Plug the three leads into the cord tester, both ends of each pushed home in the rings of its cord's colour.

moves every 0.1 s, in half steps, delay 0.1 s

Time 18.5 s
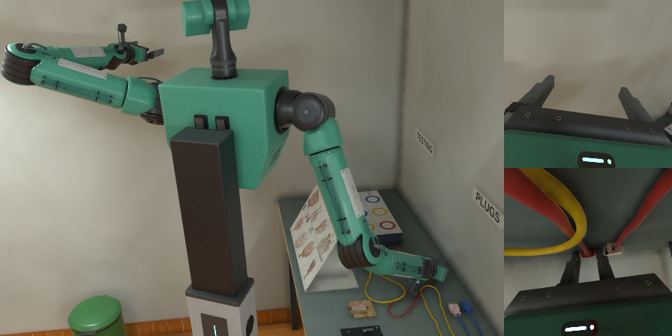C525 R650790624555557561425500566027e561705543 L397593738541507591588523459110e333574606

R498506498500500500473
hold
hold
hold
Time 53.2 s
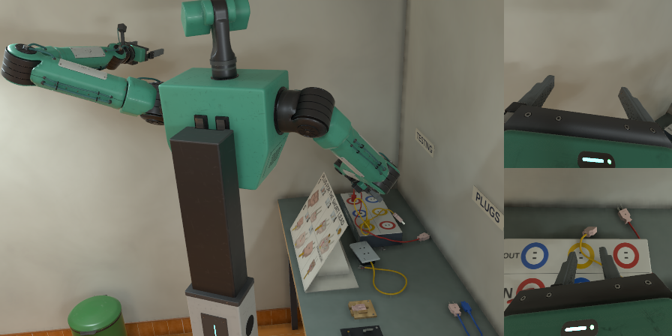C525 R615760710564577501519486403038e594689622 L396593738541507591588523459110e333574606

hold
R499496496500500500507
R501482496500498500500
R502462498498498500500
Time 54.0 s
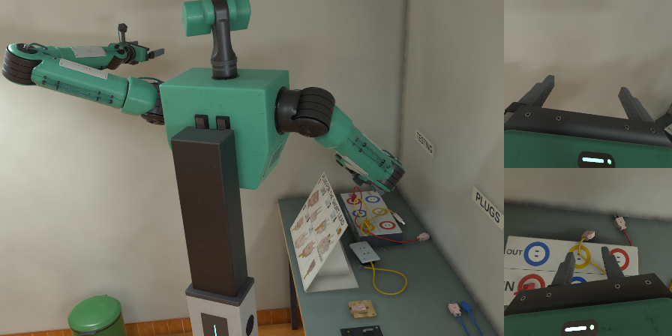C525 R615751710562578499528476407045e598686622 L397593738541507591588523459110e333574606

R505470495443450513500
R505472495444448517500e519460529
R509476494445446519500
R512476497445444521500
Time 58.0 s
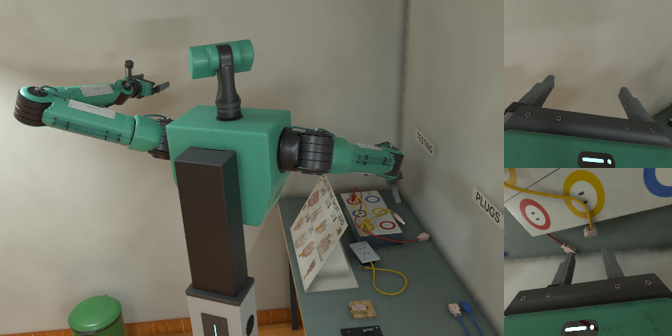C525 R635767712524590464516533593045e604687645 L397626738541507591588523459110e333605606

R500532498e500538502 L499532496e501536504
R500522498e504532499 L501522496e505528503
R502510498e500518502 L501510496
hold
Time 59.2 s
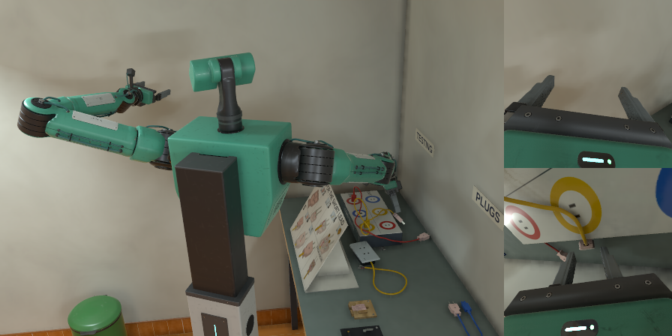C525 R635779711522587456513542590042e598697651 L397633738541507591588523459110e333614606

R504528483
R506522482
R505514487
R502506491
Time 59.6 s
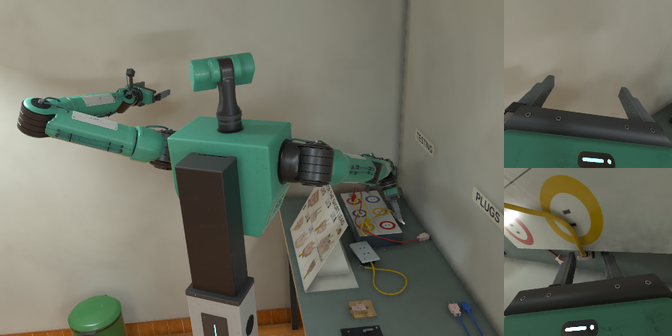C525 R636785708522586453512545588042e589699657 L397633738541507591588523459110e333614605

hold
R499498496
hold
hold
hold
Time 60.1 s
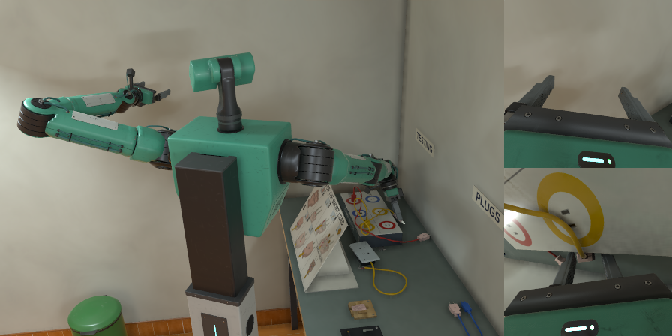C525 R636785708522586453512545588042e589700657 L397633738541507591588523459110e333614605

R501498494
R500498492
hold
hold
hold
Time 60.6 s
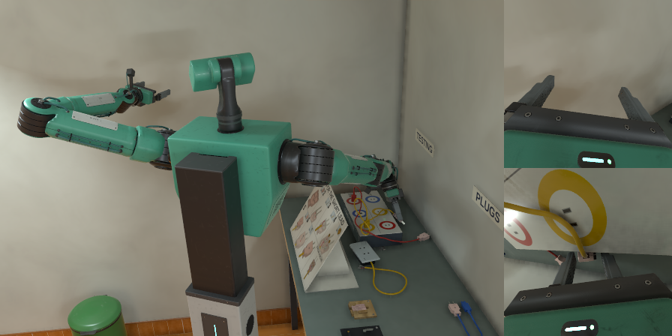C525 R637785708522586453512545588042e591700655 L397633738541507591588523459110e333614606

hold
R499496496500500500460
R499496496500500500460
R499498496500500500460
hold
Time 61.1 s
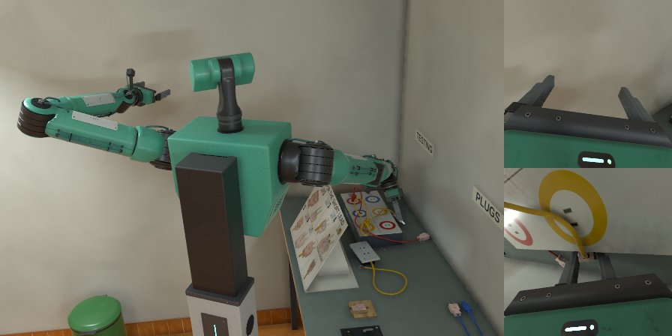C525 R637785708522586453512545588027e591700655 L397633738541507591588523459110e333614606

R500488498504504501500
R498468498513514501500
R498454498525528501500
R496448499537544500500
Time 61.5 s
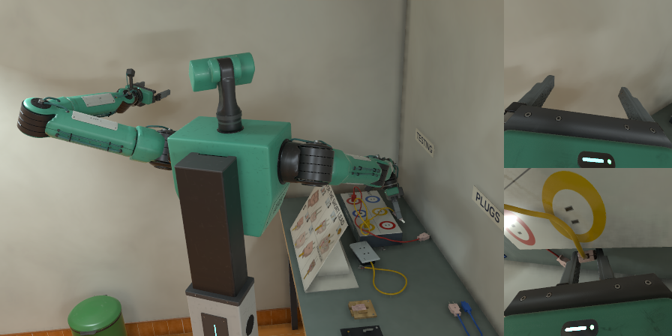C525 R636782708520587456516542589027e596699651 L397633738541507591588522459110e333614606

R493444504544556502500
R487444507546562504500e567492415
R479450507545564506500e554496414
R469456507545566510500
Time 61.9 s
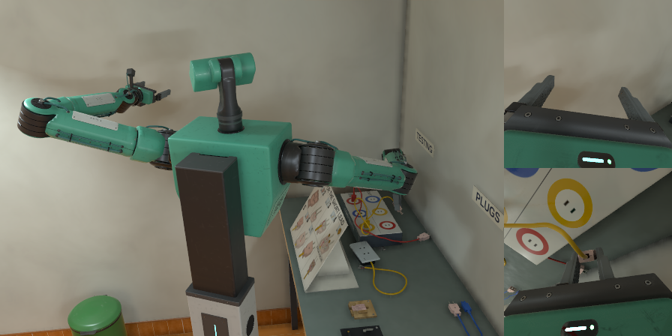C525 R635772709508597479549515586027e614697632 L397633738541507591588523459110e333614605

R461464507544564513500
R454470506544564513500
R452478507542564515500
R454488506543564519500
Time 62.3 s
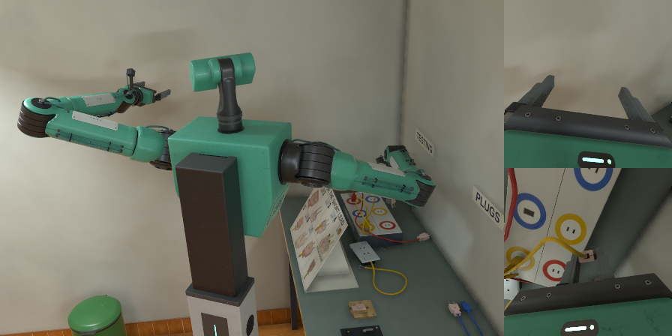C525 R627764711498599510583496555027e621700613 L397633738541507591588523459110e333614606

R463498506541558519500
R473508506535548517500
R480518504525534513500
R488526501514520509500
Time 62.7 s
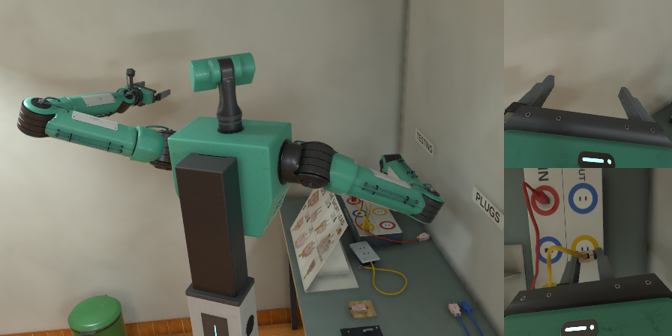C525 R618763713497592540599497514027e622706598 L397633738541507591588523459110e333614606

R494522499
R496510499
hold
R500498498
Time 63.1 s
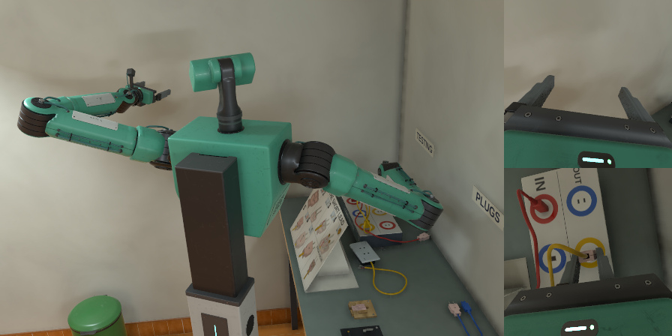C525 R617768713497589546600501505027e621709595 L397633738541507591588523459110e333614606

hold
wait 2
R500498502
hold
hold
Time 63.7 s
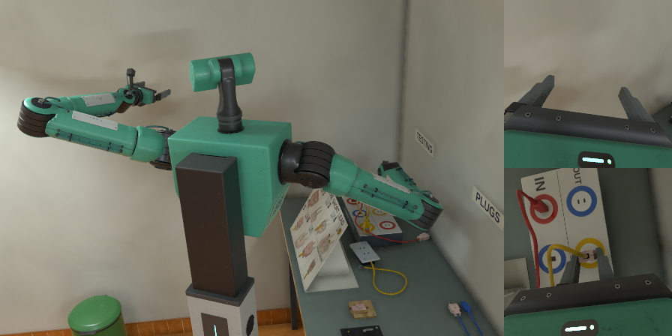C525 R617768714497589546600501505027e621709596 L397633738541507591588523459110e333614606

hold
R500502498502502500500
R500508498503502497500
R500510498
R500508498
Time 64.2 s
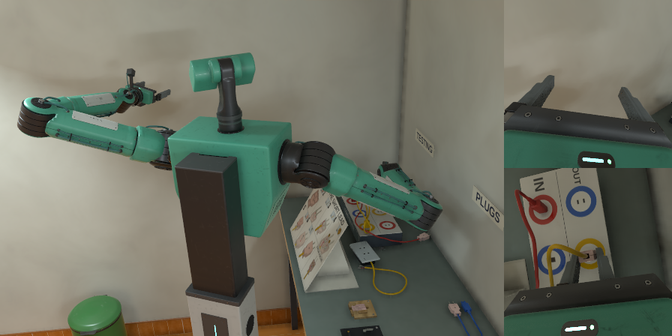C525 R617769714498588547600500505027e620709595 L397633738541507591588523459110e333614606

R500508498
R500508498
R500508498
R500506498
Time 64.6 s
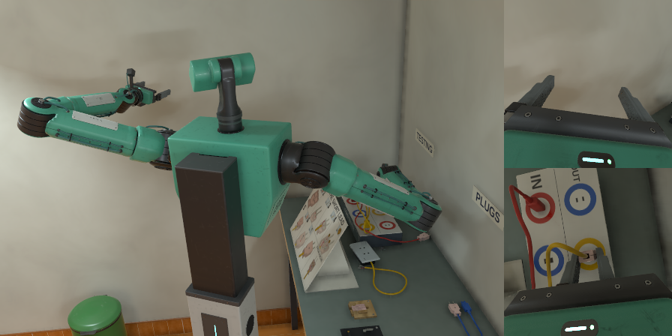C525 R617771714498588547600499505027e620710595 L397633738541507591588523459110e333614606

R499506496
hold
hold
R500500498
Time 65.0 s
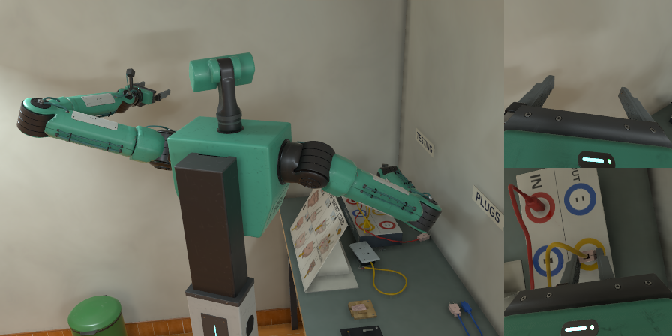C525 R617771714499588548600499505027e620710595 L397633738541507591588523459110e333614606

R498494498
R498492500
R500494502
R500498500
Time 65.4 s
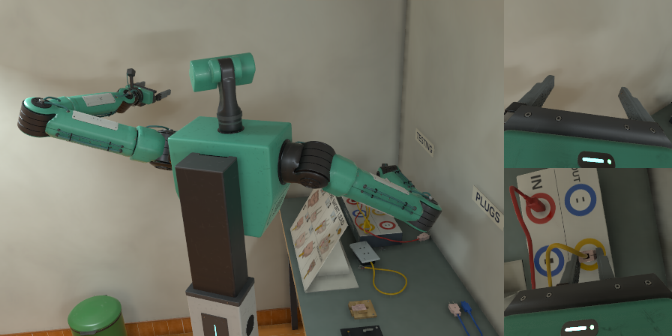C525 R617770714498588547600499505027e620710596 L397633738541507591588523459110e333614606

hold
R500502498
R500506498
R500508498
R500508498
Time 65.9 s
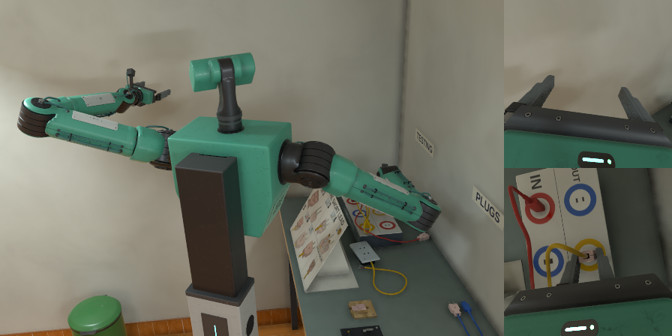C525 R617771714498588547600499505027e620710596 L397633738541507591588523459110e333614606

hold
hold
hold
R500510498
R500518498
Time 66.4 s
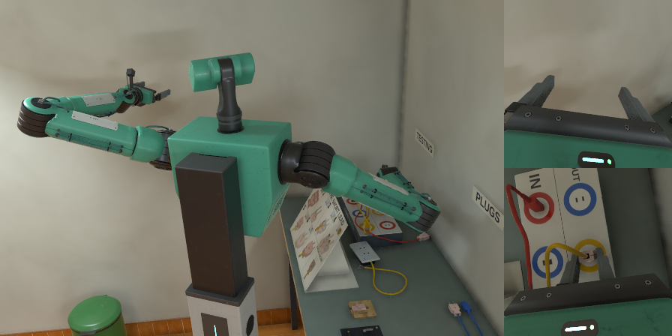C525 R617772714498588548600499505027e619711596 L397633738541507591588523459110e333614606

R500526498
R500534498e496506509
R500534498
R500542498
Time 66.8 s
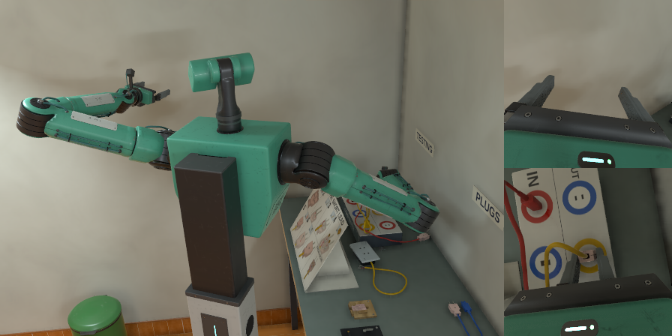C525 R617774714499587548600499504027e619711596 L397633738541507591588523459110e333614606

R500548498
R500552498
hold
R500542498
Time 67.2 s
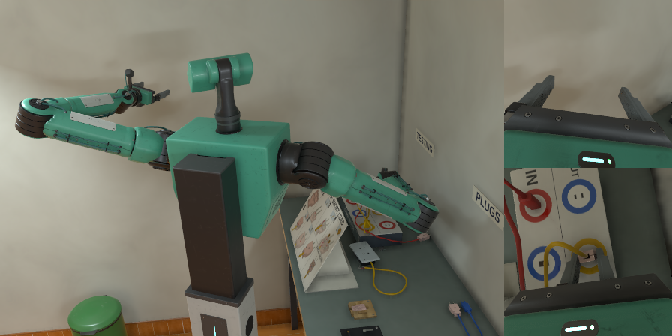C525 R617775714499587550600499504027e619712596 L396633737541506591588522459110e333614606

R500528498
R500516498
R500506498
R500498498
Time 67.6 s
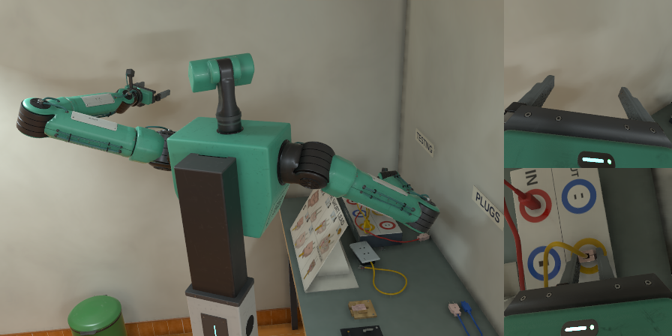C525 R617775714499587549600499504027e619712596 L397633738541507591588523459110e333614606

hold
hold
hold
hold
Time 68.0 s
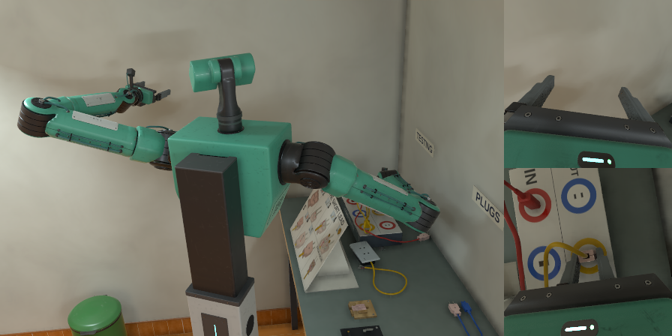C525 R617775714499588548600499504027e619711596 L397633738541507591588523459110e333614606

R500498498498498500511
hold
hold
hold
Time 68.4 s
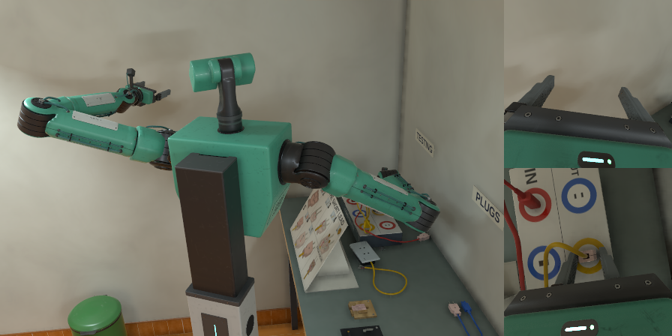C525 R617775714498588547600499505038e619711596 L397633738541507591588523459110e333614606

R500496498
R498488492
R499476486
R501464479
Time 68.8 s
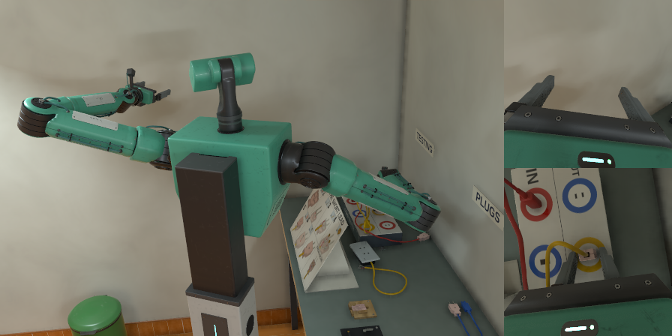C525 R617774713498588547600499505038e619711596 L397633738541507591588523459110e333614606

R502456475
R500452473
R501454475
R501464479
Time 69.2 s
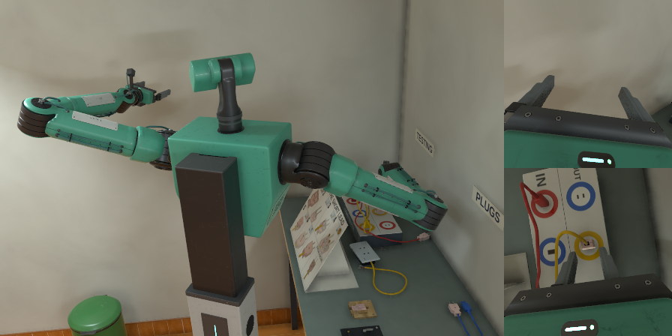C525 R617764709498588547600499505038e623707591 L397633738541507591588523459110e333614606

R500472484
R498484490
hold
hold
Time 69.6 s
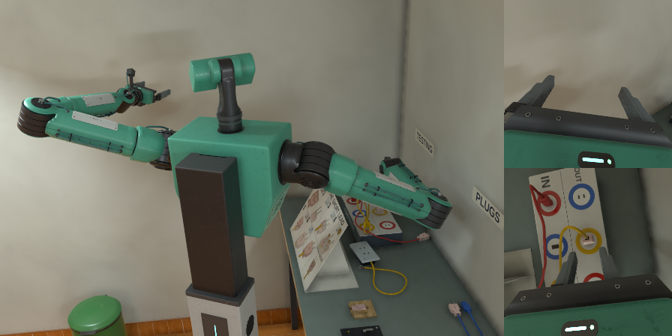C525 R617759706498588547600499505038e625703588 L397633738541507591588523459110e333614606

hold
R514506489502488489500
R530512479503476479500
R540518470503462467500
R544518469500454457500
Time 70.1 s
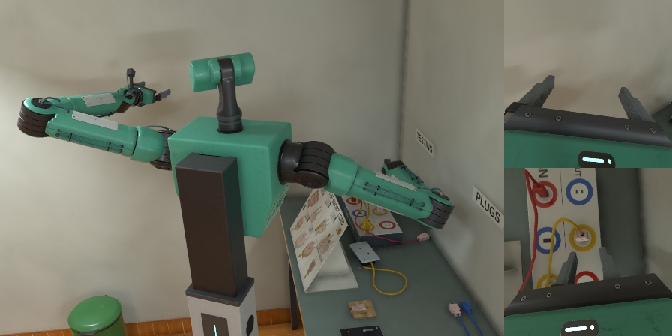C525 R621762703502588548598489517038e625702585 L397633738541507591588523459110e333614606

R542518470499450451500
R541516472497448449500
R539516473492448448500
R537514475488448449500
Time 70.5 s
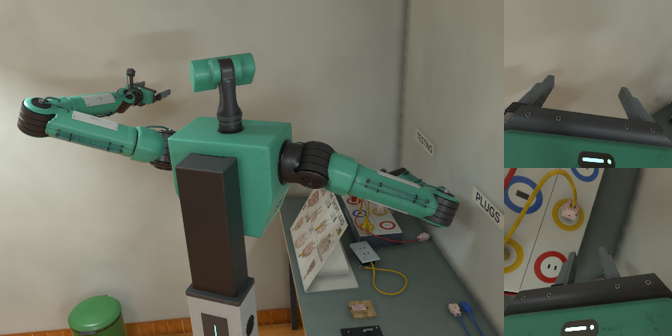C525 R630766697515586549574458552038e627698580 L397633738541507591588523459110e333614606

R537514473485448450500
R537514473482450449500
R535514474478452450500
R535514474474452450500
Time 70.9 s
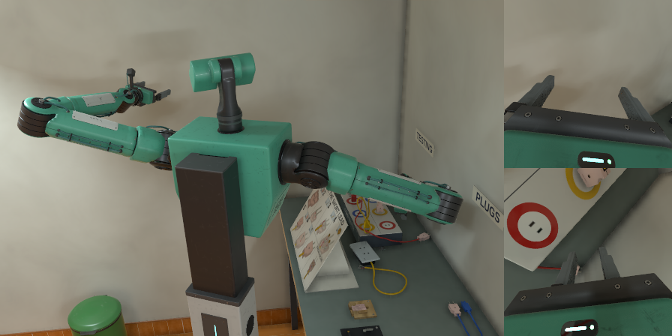C525 R638769692528584547529446579038e629694578 L397633738541507591588523459110e333614606

R537514473471452453500
R537514473467452454500
R538518471464454457500
R540520468464456459500
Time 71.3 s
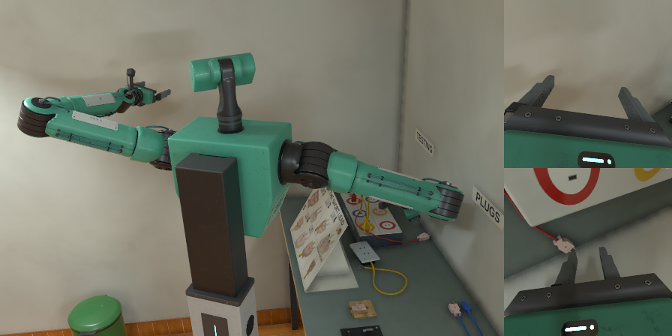C525 R647773686541582540481464591038e630692578 L397633738541507591588523459110e333614606

R536526469465460465500
R531528474469466470500
R517532486477478481500
R506532492488490491500
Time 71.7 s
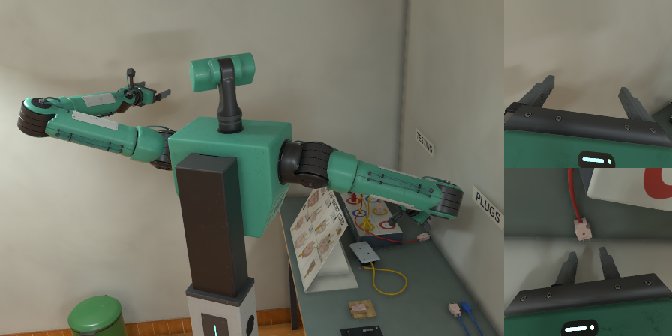C525 R654779681551580533451495587038e630691580 L397633738541507591588523459110e333614606

R502520498495496497500
hold
hold
hold
hold
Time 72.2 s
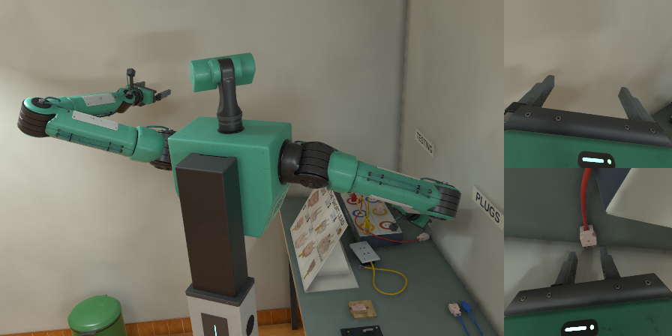C525 R655783680552580532448500586038e629693582 L397633738541507591588523459110e333614606

R497510503500502500500
R495524505500506500500
R497532503e493516522
R500532500
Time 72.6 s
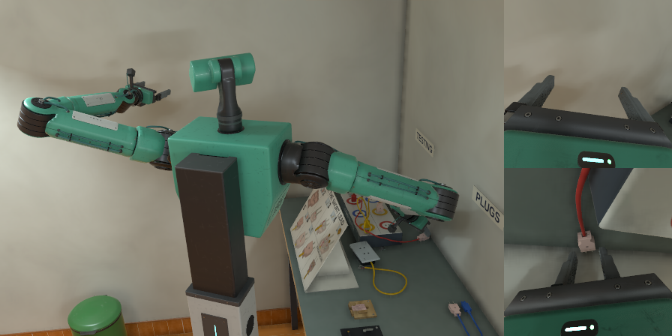C525 R654786681552580530450500587038e628695584 L397633738541507591588523459110e333614606

R500524500500500500500
R497518497
R500508498
hold
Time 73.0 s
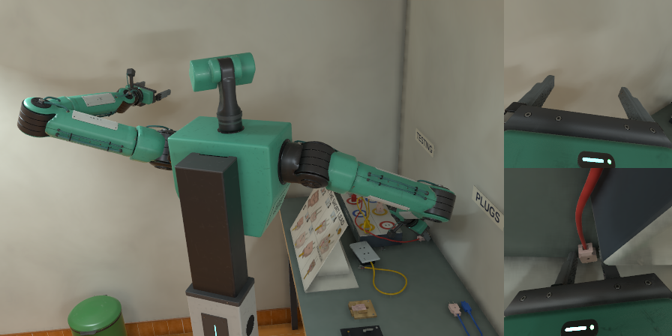C525 R654791681553580530451500587038e627697586 L397633738541507591588523459110e333614606

hold
hold
R498504498500500502462
hold
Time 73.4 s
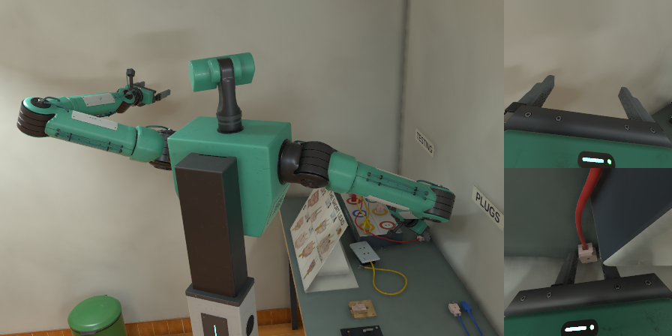C525 R654791681553580530451500587038e627698586 L397633738541507591588523459110e333614606

hold
hold
R496500501
R492484500507504505500
R485466497516512507500
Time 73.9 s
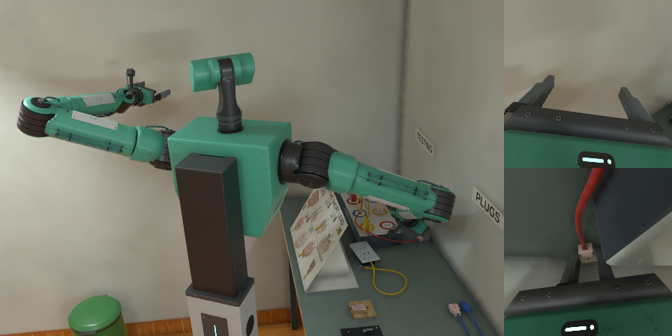C525 R654791681553580530451500587027e627698586 L397633738541507591588523459110e333614606

R482450494530524514500
R480444494542532523500
R476446495550538530500
R475446498551540536500
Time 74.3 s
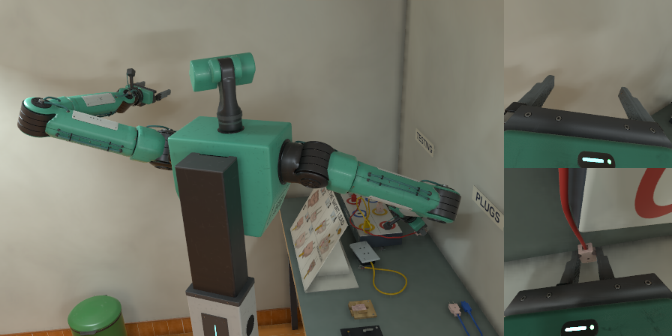C525 R651782681550578538466477591027e629694579 L397633738541507591588523459110e333614606

R471448498550540540500
R469450497549540544500
R465452498548538547500
R463454498544536549500
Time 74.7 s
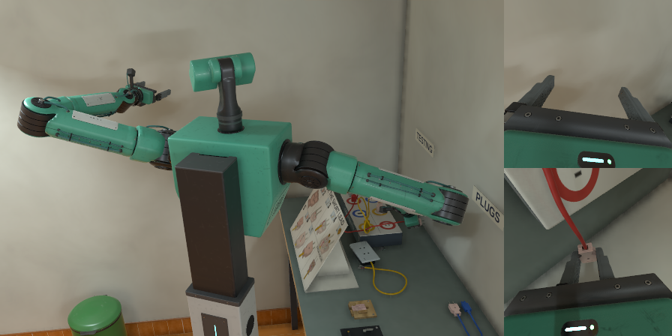C525 R644771680541574553506440580027e629689568 L397633738541507591588523459110e333614606

R459460499541534554500
R457464501538534557500
R454468506532532560500
R451474511531532563500
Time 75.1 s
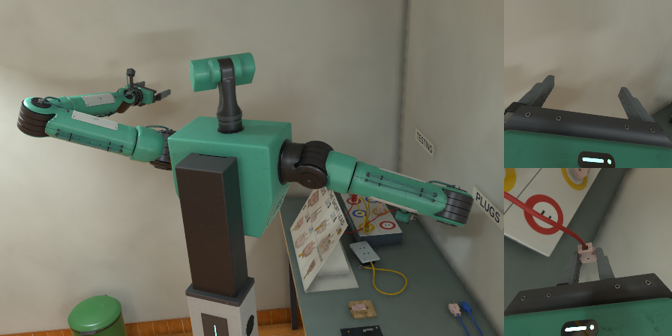C525 R636762680529569566550430552027e629685560 L397633738541507591588523459110e333614606

R452482513527530566500
R450488515521528567500
R455496516517526568500
R460506513516526568500
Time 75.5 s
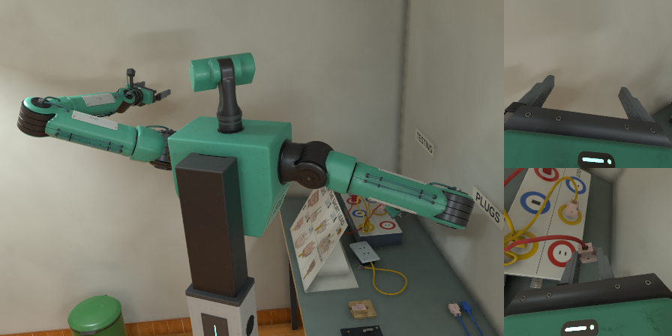C525 R626758684512565575587456524027e628686558 L397633738541507591588523459110e333614606

R471516509511520557500
R480524504506514544500
R486528503501508524500
R490528500500502510500
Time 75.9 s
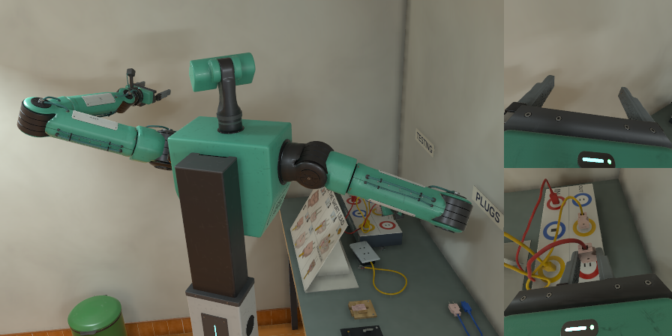C525 R619762686497561579600496507027e627689559 L397633738541507591588523459110e333614606

R494518499
R500504498
R500498498500500498500
hold
